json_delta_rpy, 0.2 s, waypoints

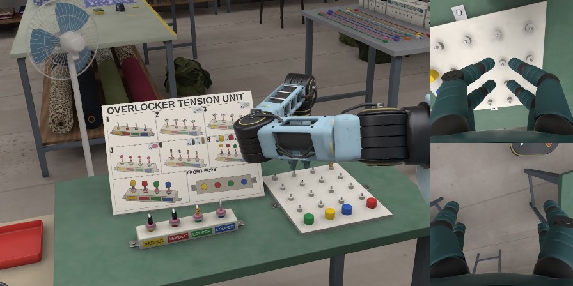R 361 -308 279, 0 0 -100, 0 100 0, 112, tips 19 -66 131, 19 66 131, -19 66 131, -19 -66 131. L 509 330 88, -1 0 -100, 100 10 -1, 18, tips 19 17 131, 19 -17 131, -19 -16 131, -19 17 131. Base. Camera -801 492 770, 90 5 -42, 3 -100 -5

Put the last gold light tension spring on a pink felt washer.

{"right": {"position": {"x": -0.1, "y": 0.0, "z": 0.0}, "rotation": {"roll": 0.1, "pitch": 0.0, "yaw": 0.0}}, "left": {"position": {"x": 37.3, "y": -50.5, "z": -8.6}, "rotation": {"roll": -0.1, "pitch": -0.5, "yaw": -2.5}, "thumb": {"thumb_x": 0.0, "thumb_y": 0.1, "thumb_z": -0.8}, "index": {"index_x": 0.0, "index_y": 0.1, "index_z": 0.0}, "middle": {"middle_x": 0.0, "middle_y": -0.1, "middle_z": -0.1}, "ring": {"ring_x": 0.0, "ring_y": -0.3, "ring_z": -0.1}}, "base": {"forward": -0.1, "left": 0.1, "turn_left": 0.0}}
